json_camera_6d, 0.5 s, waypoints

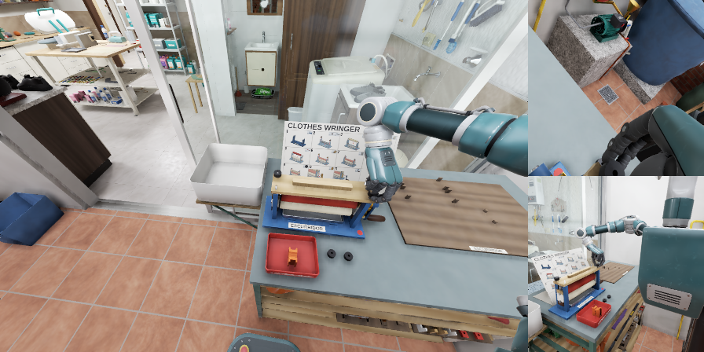R 317 47 528, 0 69 72, 20 71 -68, 17, tips 15 29 124, 24 60 125, 6 63 125, -10 43 56, -22 41 51. Base. Camera 622, 0 -69 -72
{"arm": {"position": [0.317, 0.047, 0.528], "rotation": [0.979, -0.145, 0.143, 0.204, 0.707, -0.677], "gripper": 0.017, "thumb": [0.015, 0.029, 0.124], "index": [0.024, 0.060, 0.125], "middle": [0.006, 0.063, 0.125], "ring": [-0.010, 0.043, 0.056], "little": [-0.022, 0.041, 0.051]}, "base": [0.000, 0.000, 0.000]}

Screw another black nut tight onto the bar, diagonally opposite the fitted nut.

{"arm": {"position": [0.317, 0.052, 0.533], "rotation": [0.999, 0.039, -0.033, -0.051, 0.723, -0.689], "gripper": 0.002, "thumb": [0.016, 0.044, 0.120], "index": [0.022, 0.053, 0.123], "middle": [0.006, 0.055, 0.123], "ring": [-0.011, 0.043, 0.055], "little": [-0.021, 0.041, 0.052]}, "base": [0.000, 0.000, 0.000]}
